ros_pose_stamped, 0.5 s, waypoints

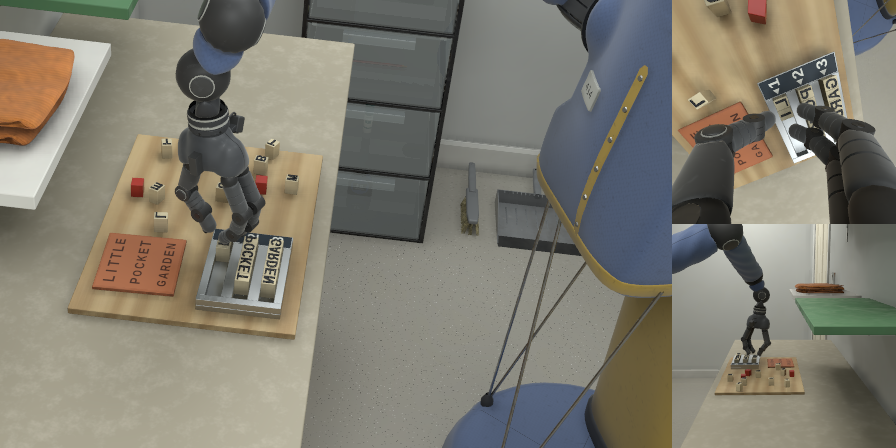R 751 0 86, -11 4 -99, -75 66 11, 22, tips 0 -23 177, 15 26 179, -15 18 176. Base. Camera 955 1358 1148, -22 -76 -61, -97 21 9
pose: {position: {x: 0.7511, y: 0.0004, z: 0.0856}, orientation: {x: 0.413, y: -0.909, z: -0.040, w: 0.043}}
gripper: {position: 0.0222}
thumb: {thumb_x: 0.0000, thumb_y: -0.0228, thumb_z: 0.1767}
index: {index_x: 0.0152, index_y: 0.0261, index_z: 0.1786}
middle: {middle_x: -0.0152, middle_y: 0.0176, middle_z: 0.1764}
base: {forward: 0.0000, left: 0.0000, turn_left: 0.000}

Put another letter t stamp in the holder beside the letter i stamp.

pose: {position: {x: 0.6889, y: -0.1293, z: 0.0884}, orientation: {x: 0.640, y: -0.768, z: -0.023, w: 0.016}}
gripper: {position: 0.0237}
thumb: {thumb_x: 0.0000, thumb_y: -0.0240, thumb_z: 0.1767}
index: {index_x: 0.0152, index_y: 0.0229, index_z: 0.1781}
middle: {middle_x: -0.0152, middle_y: 0.0225, middle_z: 0.1780}
